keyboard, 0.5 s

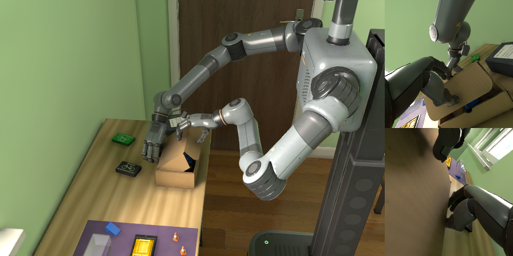R -139 941 1169, -6 100 -6, -32 -8 -94, 28, tips 17 25 123, 26 69 125, 6 69 125, -15 69 121. L -11 837 1158, -39 92 5, 91 39 -11, 57, tips 17 -10 124, 27 -84 125, 6 -83 125, -16 -84 121. Base. Camera 995, 0 57 82, 100 0 0

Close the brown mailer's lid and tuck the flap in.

L> a26 f31 w3 k1 l3 thumb 0 0 -1 middle 0 -1 0
